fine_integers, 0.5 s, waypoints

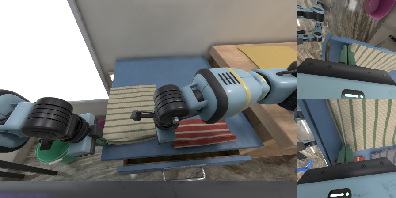R 373 -41 143, 5 5 -100, 99 14 5, 2. L 340 166 149, 7 -20 -98, 99 15 4, 1. Base. Head 0 52. Camera 207 0 571, 62 0 -79, 0 -100 0
37292,-4124,14272,20586,23656,1004,221,34034,16612,14854,19272,22332,-1629,148,0,0,0,-1,9062

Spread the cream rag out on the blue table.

39441,-4059,18032,21076,23468,678,269,36660,16983,18730,19832,22123,-2019,0,-6,-1,-1,0,9055
